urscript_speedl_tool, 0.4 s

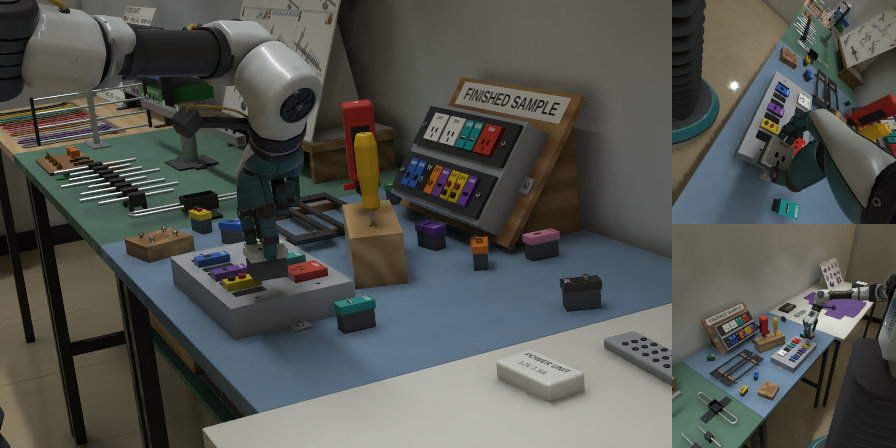R -122 347 1280, -1 100 -2, -28 1 96, 40, tips 15 20 124, 24 75 126, 6 75 125, -10 42 56, -22 41 51. Base. Camera 455, -3 25 97, 99 10 0

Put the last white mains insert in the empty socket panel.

speedl(in_tool([-0.025, 0.147, 0.001, 0.01, 0.00, 1.24]), a=5)
rq_move(189)
set_thumb([0.000, 0.000, 0.000])
set_index([0.000, 0.000, 0.000])
set_middle([0.000, 0.000, 0.000])
set_ring([0.000, 0.000, 0.000])
set_little([0.000, 0.000, 0.000])
set_base([0.000, 0.000, 0.000])
